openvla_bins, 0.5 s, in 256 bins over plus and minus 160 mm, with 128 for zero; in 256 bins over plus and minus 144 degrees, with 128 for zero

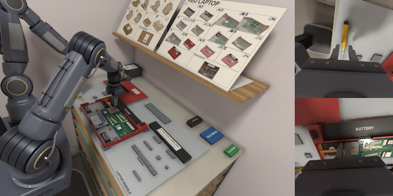R -190 29 947, -9 83 55, 59 50 -64, 5. L -436 -48 1015, -10 83 55, 72 -32 62, 29. Base. Camera 620, 10 -83 -55

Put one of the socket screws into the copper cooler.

128 132 130 128 128 128 0 128 128 128 128 128 128 67 128 128 128
